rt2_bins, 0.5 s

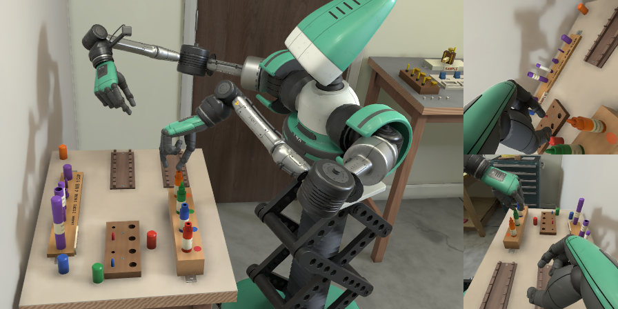R 529 -270 186, -48 31 -82, 53 85 0, 21, tips 15 22 124, 15 72 126, 7 43 74, -10 40 66, -22 39 60. L 516 9 157, 26 24 -94, -84 52 -10, 7, tips 15 -31 124, 15 -63 125, 7 -43 68, -10 -41 60, -21 -39 55. Base. Camera 956 1001 843, -45 -73 -51, -88 47 9

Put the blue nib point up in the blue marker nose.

0 128 128 128 128 128 128 200 128 128 128 128 128 128 128 128 128 128 128 128 128 128 128 204 180 113 128 128 128 235 128 128 128 128 128 128 128 128 130 128 129 131 128 128 130 128 128 128
